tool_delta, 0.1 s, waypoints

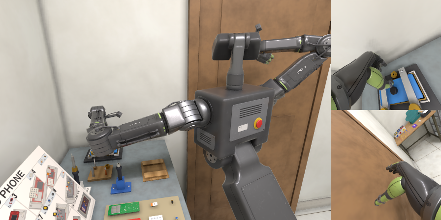R 515 57 1128, 9 14 99, 97 20 -12, 96, tips 15 -12 123, 21 106 124, 4 106 125, -13 107 122, -28 104 102. L -357 502 1010, -1 100 -1, 29 0 -96, 32, tips 15 -14 124, 15 -79 126, 6 -44 75, -10 -41 66, -22 -39 60. Base. Camera 578, -1 32 95, 100 2 0

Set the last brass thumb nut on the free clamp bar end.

R500500500500500500500 L500499500500500529497t500499500i500502500m500500499r500500500l500500501 B500500500
